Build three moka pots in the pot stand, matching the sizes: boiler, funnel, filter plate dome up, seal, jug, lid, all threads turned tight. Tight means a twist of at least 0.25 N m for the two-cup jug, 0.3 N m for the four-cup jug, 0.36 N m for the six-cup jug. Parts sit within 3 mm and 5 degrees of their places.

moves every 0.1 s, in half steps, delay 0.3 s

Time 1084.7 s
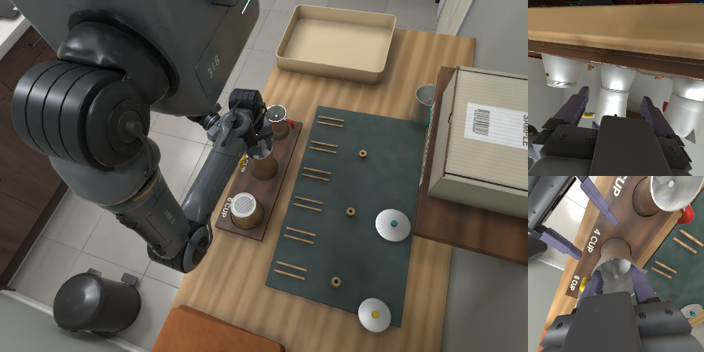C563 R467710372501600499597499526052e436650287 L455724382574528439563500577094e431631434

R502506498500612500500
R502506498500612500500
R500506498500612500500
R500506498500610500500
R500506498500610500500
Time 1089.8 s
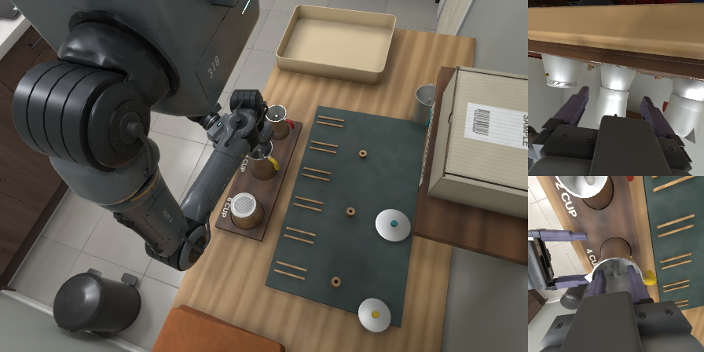C563 R467710372501600499595499468040e435650289 L455724382574528439563500577094e431631434

R500500500500386500500
R500500500500386500500
R498502498500384500500
R498500498500384500500
R500500498500386500500
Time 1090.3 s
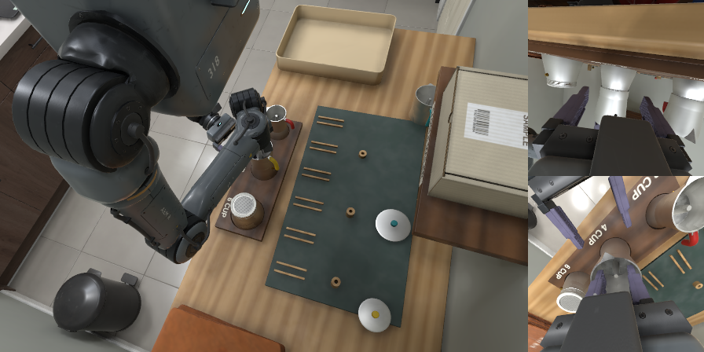C563 R467710372501600500563499578040e434650293 L455724382574528439563500577094e431631434

R500500500500386500500e501500516
R500500500498384500500e499498504
R500500498498388500500e496500501
R500500498500404500500 L500500500
R500500500500426500515e498502498
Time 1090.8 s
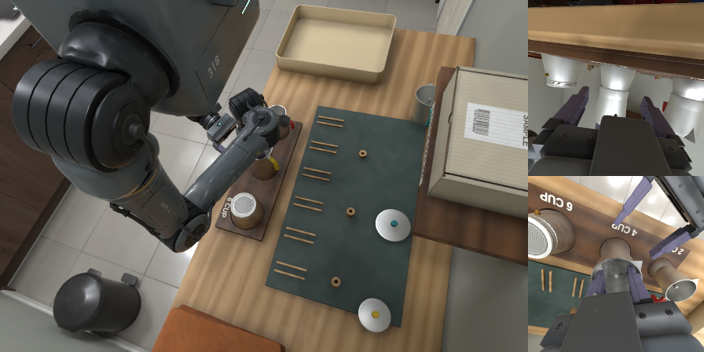C563 R467710372500600501469499595040e434650298 L455724382574528439563500577094e431631434

R502500500500460500500
R500500498500486500500
hold
hold
hold
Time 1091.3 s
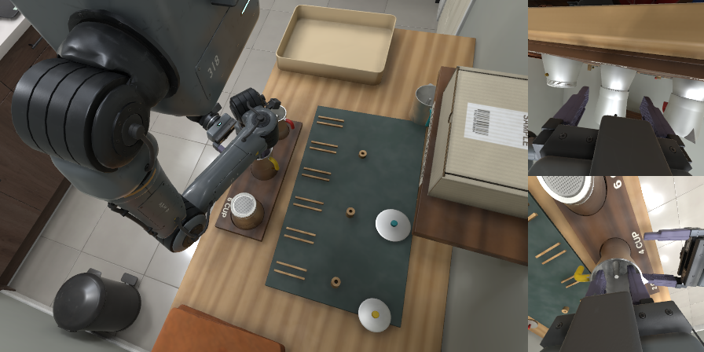C563 R467710371500600501417499555041e433650298 L455724382574528439563500577094e431631434

hold
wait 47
R500502500500530500500
R500504500500562500500
R500506500500588500500
R500506502500606500500
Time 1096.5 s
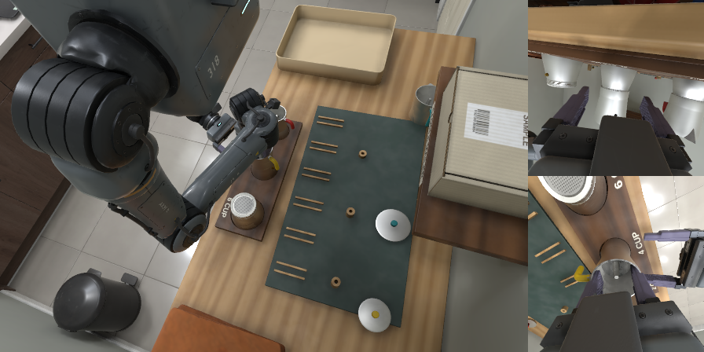C563 R467710372500600501422499562051e433650297 L455724382574528439563500577094e431631434

R502506500500614500500
R502506500500616500500
R502506500500616500500
R500506498500616500500
R500506498500616500500
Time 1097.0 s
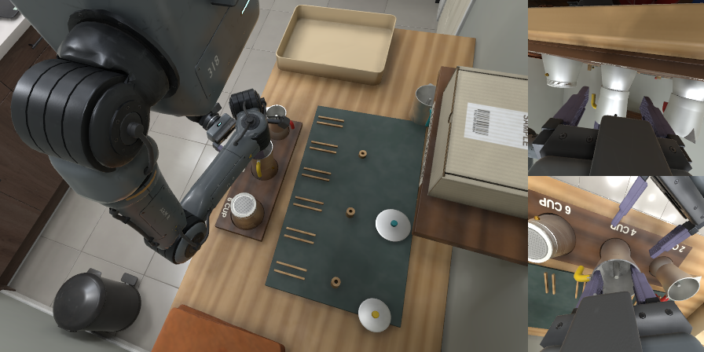C563 R467710372500600501496499600051e434650292 L455724382574528439563500577094e431631434

R500506498500616500500
R500506498500616500500
R500506498500616500500
R499506496500616500500
R499506496500616500500
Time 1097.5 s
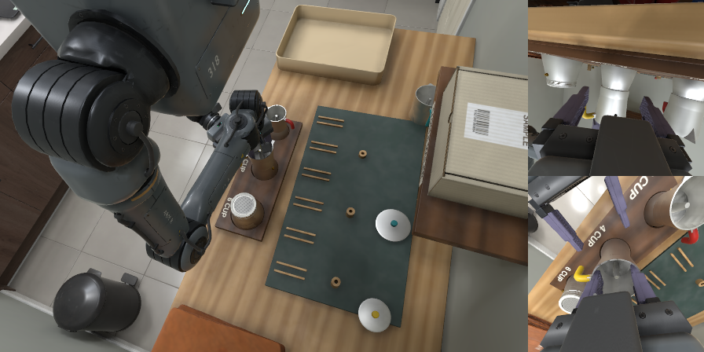C563 R467711372501600500592499540051e436650288 L455724382574528439563500577094e431631434

R498506498498614502500
R498506498498616502500
R498506498500616500500
R499506496500616500500 L502500498
R497506496500616500500 L509504492
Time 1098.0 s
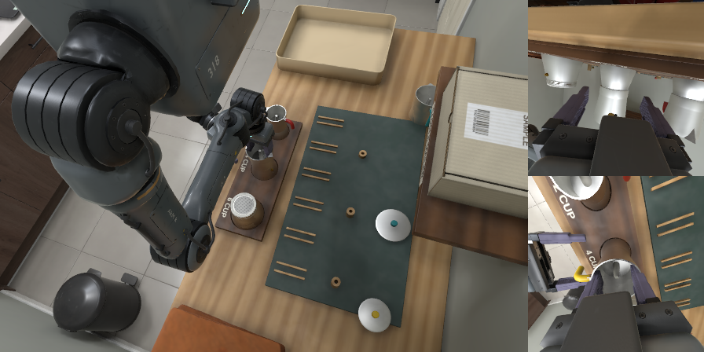C563 R467711372500600499584500446051e438650287 L455724382574528439563500577094e431631434

R497506496500614502500 L520512485
R498506498500614502500 L528518475500502500500
R498506498500616502500 L535520468
R498506498500616500500e506504525 L539522469
R496506501500616500500 L537522469
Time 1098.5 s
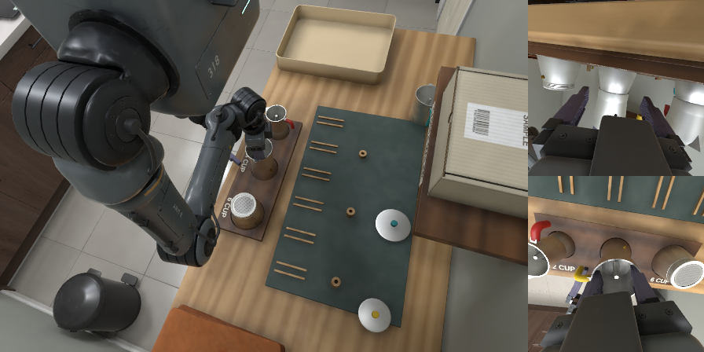C563 R468711372500600499480499402051e441650290 L459726378574528439564500577094e434633433

R498506500500614502500 L530518475
R498506500502612500500e488502512 L523514480
R498506500502596500500e484502501 L513508492
R498506500502574500500e482502501 L504502497500500500475
R498506502500542500500
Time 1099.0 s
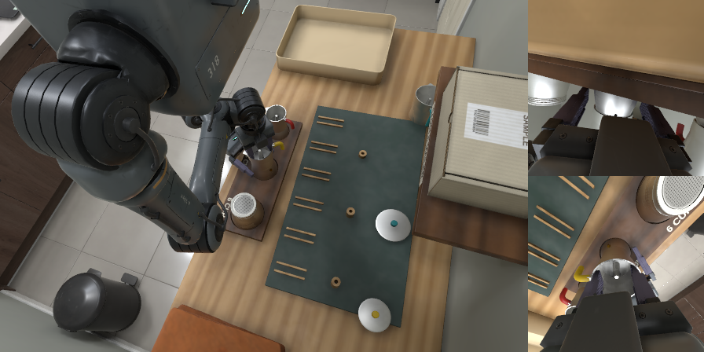C563 R467711371500600500404500472051e444650295 L468731371574528438564500577094e439638428

hold
R500506500502504500500
hold
hold
hold
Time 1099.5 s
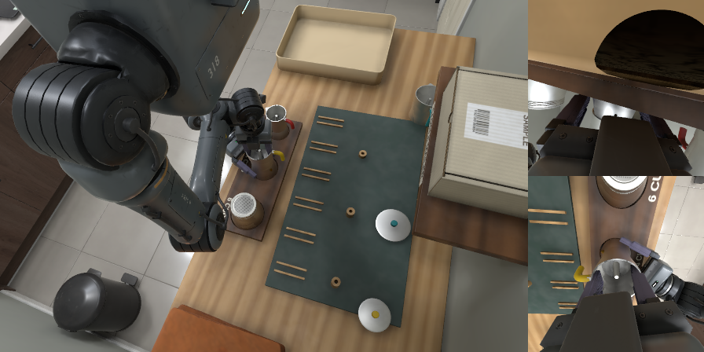C563 R467711371500600500400500507052e445651295 L469732371574528438564500577081e439638428

hold
R500506500500528500500e484500501
R500506500500560500500e484500499
R500504500500586500500e486500500
R500504502500600500500e488502504
R500504500500596500500
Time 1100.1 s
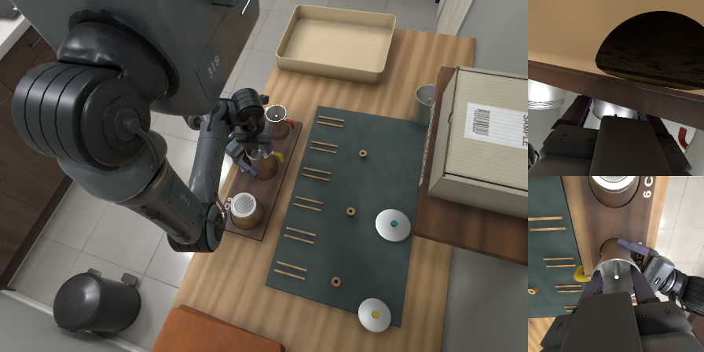C563 R467711371500600500404499529052e443650295 L469732371574528438564500577080e440638428

R496504501502578500500e495502505
R498504500502546500500
R500504498500522500500
hold
hold
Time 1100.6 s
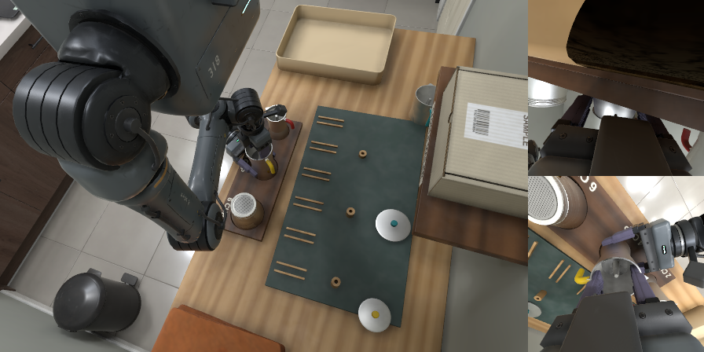C563 R467711372500600501443499582051e443651296 L469731370572526436566500575079e440638430

hold
R498504498500506500490 L497506505503494504516
R498504498500506500490
R498504498500506500490
hold
R500502498500502502496
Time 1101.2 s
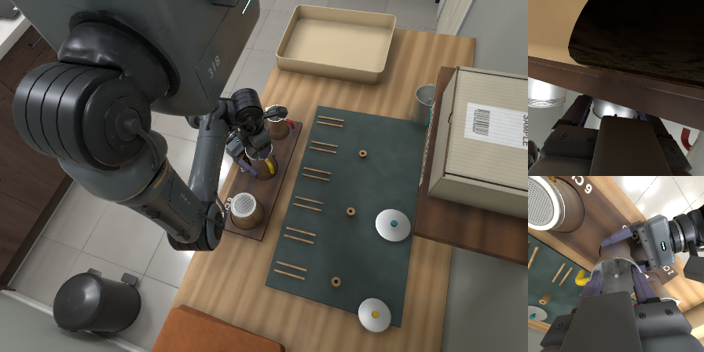C563 R467711372500600501446499584053e443651296 L469731370573526436566500575078e440638430

R500500500
R500500500500500500500
R500500500
hold
hold
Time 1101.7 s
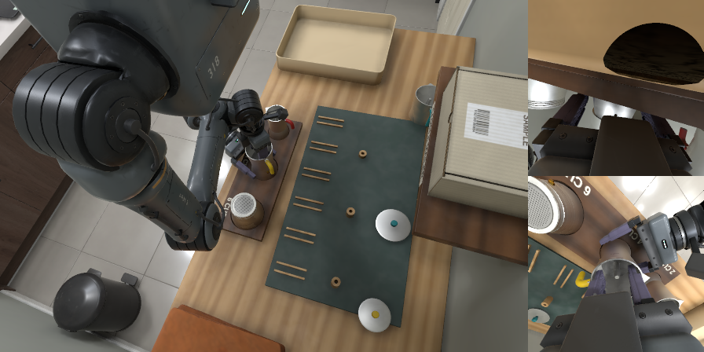C563 R467712372500600501448499585043e442651296 L469732371574528438564500577094e439638429

hold
hold
R500482502 L491496508
R504460499500498500494e570492480 L481488517
R521436492500488500500e588486467 L463478533
R539424481500478500500e587480461 L448472543
